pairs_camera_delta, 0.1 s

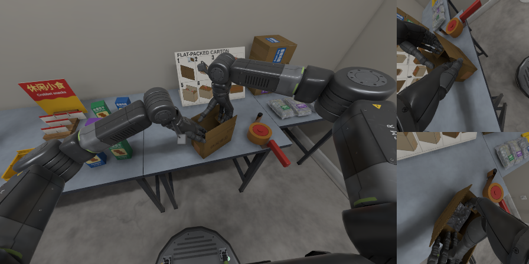R 54 -49 603, -41 80 44, 67 -6 74, 96, tips 15 -21 118, 21 113 120, 4 114 120, -12 116 116, -28 112 97. L -59 46 554, -27 65 71, -82 24 -53, 29, tips 55 -104 74, 26 -142 99, 4 -155 100, -18 -145 97, -40 -123 85. Base. Head -6 46. Camera 1373, 1 -66 -75

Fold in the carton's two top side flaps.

R: position x=+1 y=+0 z=+0 rotation rx=-0.1 ry=+0.0 rz=+0.0 thumb thumb_x=+0 thumb_y=+0 thumb_z=+0 index index_x=+0 index_y=+1 index_z=-1 middle middle_x=+0 middle_y=+3 middle_z=-1 little little_x=+0 little_y=+0 little_z=+0 | L: position x=-1 y=+2 z=+0 rotation rx=-0.6 ry=-0.7 rz=+0.0 grip=-1 thumb thumb_x=+1 thumb_y=+0 thumb_z=+0 index index_x=+1 index_y=-3 index_z=-3 middle middle_x=+1 middle_y=+1 middle_z=+2 ring ring_x=+0 ring_y=+0 ring_z=+0 little little_x=-1 little_y=+0 little_z=+0 | base forward=+0 left=+0 turn_left=+0.0
